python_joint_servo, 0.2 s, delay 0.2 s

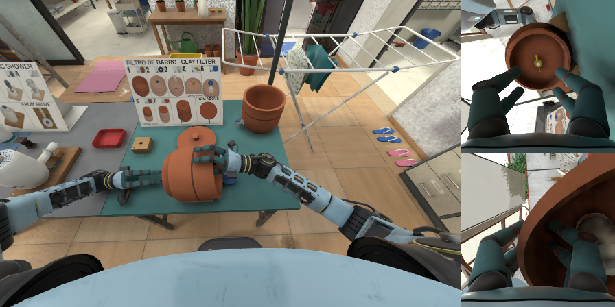R joints 17 29 -50 103 -38 41 -105, 372 86 188, 1 97 24, 0 24 -97, 33, tips 18 -25 131, 19 24 131, -19 24 131, -19 -24 131. L joints 44 62 -94 64 6 94 15, 375 266 79, -1 -99 13, 44 -12 -89, 50, tips 18 33 131, 19 -33 131, -19 -32 131, -19 34 131. Torso joints 682. Base. Camera 123 -2 590, 55 -3 -83, -5 -100 0
right.servo_j([0.292, 0.512, -0.879, 1.794, -0.665, 0.719, -1.837])
right.gripper.move(0.033)
right.move_thumb(0.018, -0.025, 0.131)
right.move_index(0.019, 0.024, 0.131)
right.move_middle(-0.019, 0.024, 0.131)
right.move_ring(-0.019, -0.024, 0.131)
left.servo_j([0.773, 1.090, -1.633, 1.124, 0.105, 1.643, 0.258])
left.gripper.move(0.050)
left.move_thumb(0.018, 0.033, 0.131)
left.move_index(0.019, -0.033, 0.131)
left.move_middle(-0.019, -0.032, 0.131)
left.move_ring(-0.019, 0.034, 0.131)
torso.move(0.682)
base.move(0.000, 0.000, 0.000)

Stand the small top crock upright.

right.servo_j([0.293, 0.510, -0.882, 1.793, -0.666, 0.716, -1.837])
right.gripper.move(0.024)
right.move_thumb(0.018, -0.020, 0.131)
right.move_index(0.019, 0.020, 0.131)
right.move_middle(-0.019, 0.019, 0.131)
right.move_ring(-0.019, -0.020, 0.131)
left.servo_j([0.773, 1.090, -1.632, 1.123, 0.105, 1.644, 0.258])
left.move_thumb(0.019, 0.032, 0.131)
